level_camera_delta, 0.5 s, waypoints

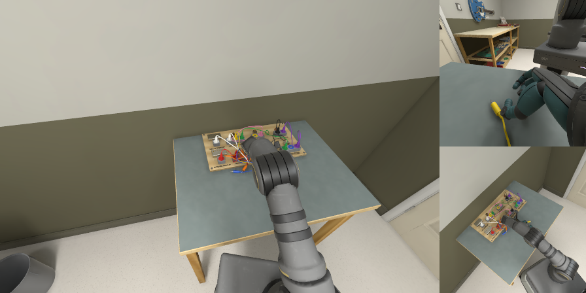R 274 622 402, 70 71 7, 10 0 -100, 15, tips 14 20 90, 14 59 92, 5 37 63. Base. Camera 655, 0 71 70, 100 0 0

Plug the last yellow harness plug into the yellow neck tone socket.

R511511511500521499490t501505499i500494498m500500498 B500500500
